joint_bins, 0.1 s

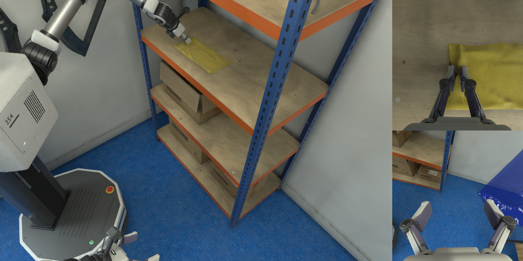R joints 138 43 112 86 -26 -1, 598 -321 934, 63 57 -52, 76 -57 30, 96. L joints 152 56 92 85 42 72, 572 665 969, 41 40 -82, 71 -71 1, 10. Torso joints 602. Camera 761 -546 1763, -7 63 -78, 99 12 1

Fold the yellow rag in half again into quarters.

128 128 128 128 128 128 255 128 129 128 128 128 127 78 128
